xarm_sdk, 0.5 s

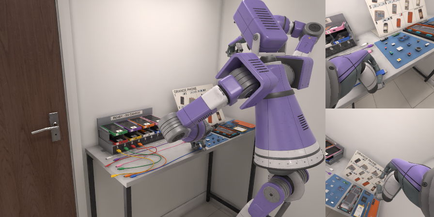R 400 -274 1331, 0 0 -100, 100 0 0, 11, tips 17 28 106, 17 66 108, 6 43 74, -10 40 66. L 334 55 846, -7 -34 -94, -99 14 2, 4, tips 18 -33 106, 18 -60 107, 7 -44 69, -10 -40 61. Base. Camera -479 1000 1428, 74 -61 -27, -63 -77 1
right.set_servo_cartesian([399.7, -273.6, 1331.4, 180.0, 0.0, 90.1])
right.set_gripper_position(102)
right.move_thumb(17.4, 28.2, 106.5)
right.move_index(17.4, 66.2, 107.5)
right.move_middle(6.2, 43.2, 74.1)
right.move_ring(-10.0, 40.3, 65.9)
left.set_servo_cartesian([333.8, 54.9, 845.8, 178.7, -20.2, -97.7])
left.set_gripper_position(37)
left.move_thumb(18.3, -32.8, 106.0)
left.move_index(18.2, -59.8, 107.3)
left.move_middle(6.5, -44.0, 68.8)
left.move_ring(-10.0, -39.9, 60.7)
base.move(0.0, 0.0, 0.0)

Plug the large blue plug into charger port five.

right.set_servo_cartesian([399.8, -273.6, 1331.4, 180.0, 0.0, 90.1])
right.set_gripper_position(103)
right.move_thumb(17.0, 28.2, 105.9)
right.move_index(17.2, 66.3, 107.6)
right.move_middle(6.1, 43.2, 74.3)
right.move_ring(-10.0, 40.3, 66.4)
left.set_servo_cartesian([342.1, 59.1, 864.8, 178.6, -20.2, -94.5])
left.set_gripper_position(0)
left.move_thumb(18.3, -40.8, 102.6)
left.move_index(20.2, -51.3, 103.4)
left.move_middle(6.5, -44.0, 63.8)
left.move_ring(-10.1, -41.5, 56.7)
